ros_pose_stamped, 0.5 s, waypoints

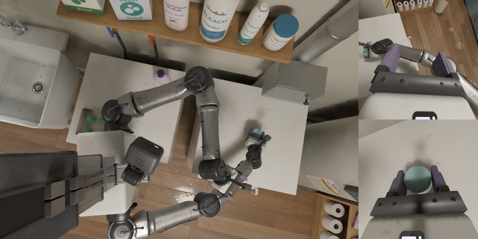R 721 121 73, 35 77 -53, 91 -41 -1, 55. L 503 -97 400, 58 -49 -65, -65 -76 -1, 80. Base. Camera 287 65 1319, 2 13 -99, 100 -7 1
right_pose: {position: {x: 0.7213, y: 0.1210, z: 0.0725}, orientation: {x: -0.736, y: -0.474, z: -0.405, w: 0.264}}
right_gripper: {position: 0.0546}
left_pose: {position: {x: 0.5025, y: -0.0966, z: 0.3999}, orientation: {x: 0.852, y: -0.313, z: 0.395, w: 0.143}}
left_gripper: {position: 0.0798}
base: {forward: 0.0000, left: 0.0000, turn_left: 0.000}

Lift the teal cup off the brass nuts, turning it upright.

right_pose: {position: {x: 0.7205, y: 0.1203, z: 0.1113}, orientation: {x: -0.739, y: -0.469, z: -0.403, w: 0.266}}
right_gripper: {position: 0.0501}
left_pose: {position: {x: 0.5026, y: -0.0956, z: 0.4000}, orientation: {x: 0.851, y: -0.313, z: 0.396, w: 0.143}}
base: {forward: 0.0005, left: 0.0000, turn_left: 0.001}
